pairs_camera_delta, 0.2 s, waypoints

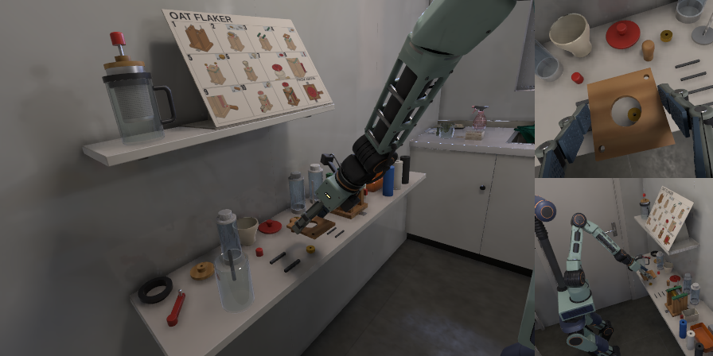R 119 117 744, -34 60 72, 74 -30 60, 91. Base. Camera 480, -11 -94 -33

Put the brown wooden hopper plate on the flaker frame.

position x=+30 y=-39 z=+22 rotation rx=+0.1 ry=+0.1 rz=+0.0 grip=-9
